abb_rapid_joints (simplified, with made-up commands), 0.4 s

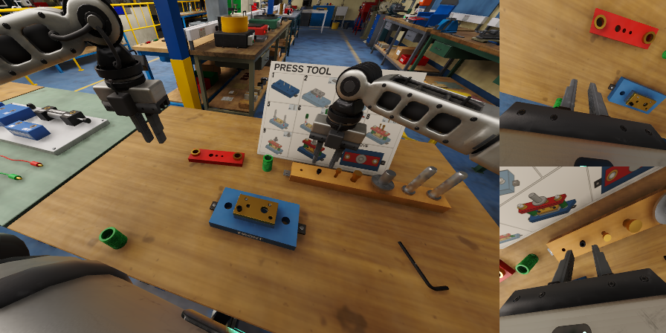R joints 85 18 -82 77 84 -95 -113, 504 -62 84, 0 0 -100, -15 -99 0, 35. L joints 113 78 -96 117 -78 102 -128, 352 344 176, 0 -1 -100, 21 -98 1, 22. Torso joints 415. Base. Head 19 46. Camera 116 26 409, 66 22 -72, 32 -95 0
T_ROB_R: MoveAbsJ [85.5,18.2,-82.3,77.4,84.4,-95.2,-112.9], v10, fine, tool0;
T_ROB_R: g_MoveTo 34.6;
T_ROB_L: MoveAbsJ [112.6,78.4,-95.6,117.1,-77.9,102.4,-128.2], v10, fine, tool0;
T_ROB_L: g_MoveTo 21.9;
Set_torso [414.9];
Set_base [0.0,0.0,0.0];
Set_head [18.8,45.9];

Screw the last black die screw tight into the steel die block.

T_ROB_R: MoveAbsJ [85.3,18.5,-82.3,77.7,84.3,-95.0,-112.7], v10, fine, tool0;
T_ROB_L: MoveAbsJ [112.6,80.2,-94.8,111.6,-80.0,104.7,-123.5], v100, fine, tool0;
Set_head [18.9,45.8];
